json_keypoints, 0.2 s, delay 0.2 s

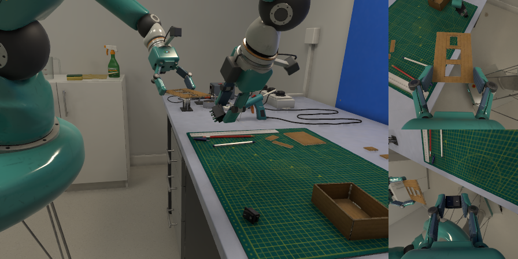R 364 -415 167, 30 52 -80, -41 -69 -60, 33. L 445 -224 174, -25 -66 -71, -94 35 1, 80. Camera -141 -675 299, 79 53 -30, 56 -83 2
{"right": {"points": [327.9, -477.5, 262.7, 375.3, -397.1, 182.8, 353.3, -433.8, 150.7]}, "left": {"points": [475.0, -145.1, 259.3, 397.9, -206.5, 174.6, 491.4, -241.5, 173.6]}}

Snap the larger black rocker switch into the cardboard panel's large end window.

{"right": {"points": [356.7, -414.6, 291.4, 390.1, -327.8, 212.1, 396.9, -365.9, 186.8]}, "left": {"points": [474.8, -145.0, 259.4, 400.6, -207.6, 174.5, 488.7, -240.4, 173.8]}}
